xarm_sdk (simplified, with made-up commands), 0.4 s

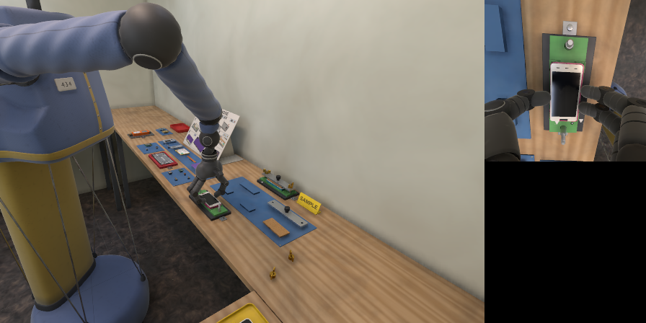R 639 29 832, -1 0 -100, -70 -71 1, 46, tips 0 -35 159, 15 34 160, -15 33 160. Base. Camera 906 -870 1422, -14 90 -41, 98 17 5
arm.set_servo_cartesian([639.3, 29.4, 831.8, 179.6, 0.1, -44.8])
arm.set_gripper_position(258)
arm.move_thumb(0.0, -35.1, 158.8)
arm.move_index(15.2, 33.9, 160.3)
arm.move_middle(-15.2, 33.3, 160.3)
base.move(0.0, 0.0, 0.0)

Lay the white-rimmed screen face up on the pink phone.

arm.set_servo_cartesian([639.4, 29.0, 835.5, 179.6, 0.1, -44.8])
arm.set_gripper_position(170)
arm.move_thumb(0.0, -27.5, 158.9)
arm.move_index(15.2, 25.0, 160.3)
arm.move_middle(-15.2, 24.5, 160.2)
